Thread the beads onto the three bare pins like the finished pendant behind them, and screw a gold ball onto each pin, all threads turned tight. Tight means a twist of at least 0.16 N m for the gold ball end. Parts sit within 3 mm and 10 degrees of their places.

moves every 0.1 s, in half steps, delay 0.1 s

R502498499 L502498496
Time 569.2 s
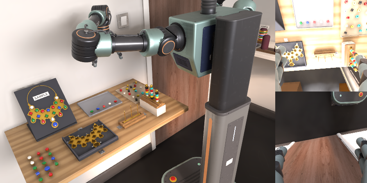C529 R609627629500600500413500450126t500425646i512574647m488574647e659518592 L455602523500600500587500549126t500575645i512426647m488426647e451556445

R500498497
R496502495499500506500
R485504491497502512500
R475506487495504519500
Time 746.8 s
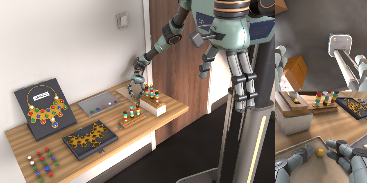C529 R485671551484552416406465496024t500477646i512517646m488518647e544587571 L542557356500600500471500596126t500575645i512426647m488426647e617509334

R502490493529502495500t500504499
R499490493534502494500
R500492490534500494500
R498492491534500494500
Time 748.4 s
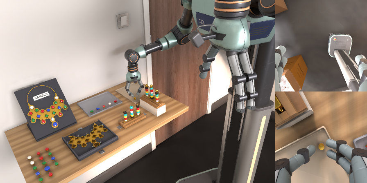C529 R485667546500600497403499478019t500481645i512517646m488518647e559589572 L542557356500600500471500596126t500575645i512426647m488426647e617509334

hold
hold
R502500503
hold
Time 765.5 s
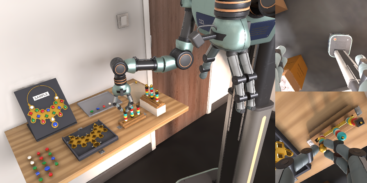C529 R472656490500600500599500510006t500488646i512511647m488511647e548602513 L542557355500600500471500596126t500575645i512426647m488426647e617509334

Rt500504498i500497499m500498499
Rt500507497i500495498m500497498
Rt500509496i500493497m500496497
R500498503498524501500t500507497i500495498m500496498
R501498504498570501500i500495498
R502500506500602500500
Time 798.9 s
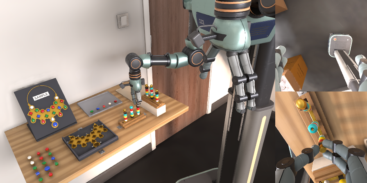C529 R489656502500600500493500600004t500489645i512511646m488510646e565604525 L542557355500600500471500596126t500575645i512426647m488426647e617509334

R497498502500616500500
R498498504500614500500
R498500504500616500500
R498500504500610500500
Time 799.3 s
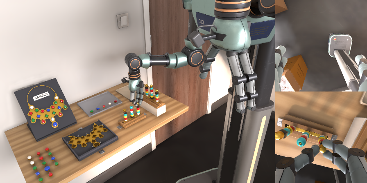C529 R489656502501600500569500572004t500489646i512511646m488510646e564604525 L542557355500600500471500596126t500575645i512426647m488426647e617509334

R500498503501570502500
hold
R501500502498504501500
hold
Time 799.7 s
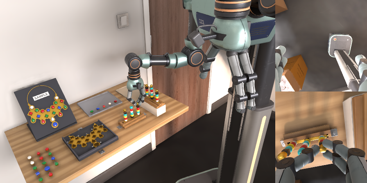C529 R489656502500600500588500548004t500489646i512511646m488510647e564604525 L542557355500600500471500596126t500575645i512426647m488426647e617509334

hold
Rt500503499i500498499m500497499
Rt500501500i500499500m500499500
Rt500499500i500501500m500501500
Rt500498500i500502500m500502500
Rt500496500i500504500m500503500
Rt500495500i500505500m500505500
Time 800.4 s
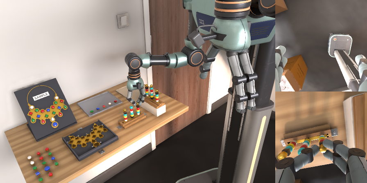C529 R489656502500600500588500548007t500488646i512512646m488511647e564604525 L542557355500600500471500596126t500575645i512426647m488426647e617509334

Ri500505500m500505500
hold
Ri500501500m500501500
hold
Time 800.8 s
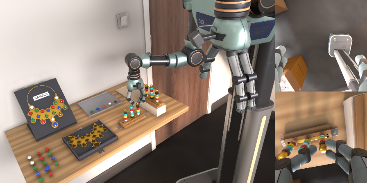C529 R489656502500600500588500548017t500483646i512517646m488516647e564604525 L542557355500600500471500596126t500575645i512426647m488426647e617509334

R501498502500492500500
R501496502500454500500
R501494502500412500500
R504494502500388500500
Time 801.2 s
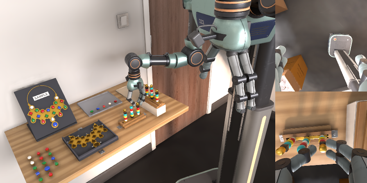C529 R489656502500600500575500566017t500483646i512517646m488516647e564604525 L542557355500600500471500596126t500575645i512426647m488426647e617509334

R506494501500386500500
R506496501500384500500
R504498502500384500500
R504500502500384500500
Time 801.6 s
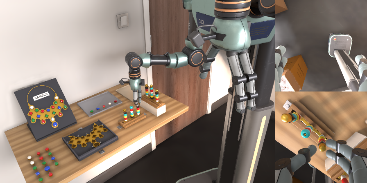C529 R489655502500600500502500600017t500483646i512517646m488516647e565604525 L542557355500600500471500596126t500575645i512426647m488426647e617509334

R504500502500384500500
R504500505500382500500
R504498505500384500500
R504498505499384498500
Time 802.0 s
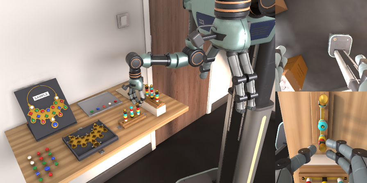C529 R490655502500600501426500567017t500483646i512517646m488516647e566604525 L542557355500600500471500596126t500575645i512426647m488426647e617509334

R504498505499386498500
R502500506500384500500
R499500506500382500500
R499498506500386500500
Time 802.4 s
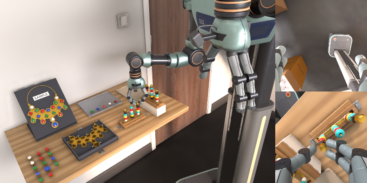C529 R490655503500600501401500489017t500483646i512517646m488516647e566604525 L542557355500600500471500596126t500575645i512426647m488426647e617509334

R499498506500386500500
R501500504500384500500
R500500503499384498500
R498498504499384498500
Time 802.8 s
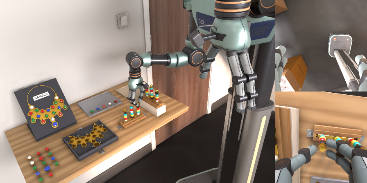C529 R490655503500600501441500419017t500483646i512517646m488516647e566604526 L542557355500600500471500596126t500575645i512426647m488426647e617509334

R498498504500386500500
R498500504500386500500
R498500501500382500500
R498498501498384501500
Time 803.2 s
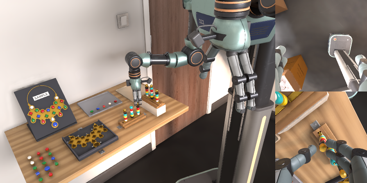C529 R489655503500600500521500402017t500483646i512517646m488516647e565604527 L542557355500600500471500596126t500575645i512426647m488426647e617509334

R500498500498384501500
R500500500500386500500
R499502498500384500500
R499502498500386500500
